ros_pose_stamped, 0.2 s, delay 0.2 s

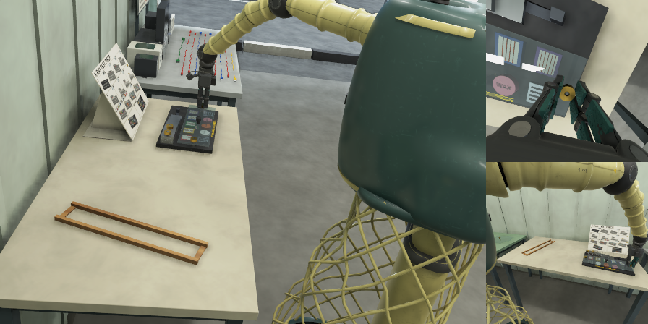R 926 -497 58, 0 -1 -100, 46 -89 1, 23. Base. Camera -5 1194 835, 33 -81 -48, -89 -44 13
pose: {position: {x: 0.9265, y: -0.4971, z: 0.0578}, orientation: {x: 0.972, y: 0.236, z: 0.000, w: 0.003}}
gripper: {position: 0.0228}
base: {forward: 0.0000, left: 0.0000, turn_left: 0.000}

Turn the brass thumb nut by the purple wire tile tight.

pose: {position: {x: 0.9269, y: -0.4977, z: 0.0611}, orientation: {x: 0.995, y: 0.098, z: 0.000, w: 0.002}}
gripper: {position: 0.0151}
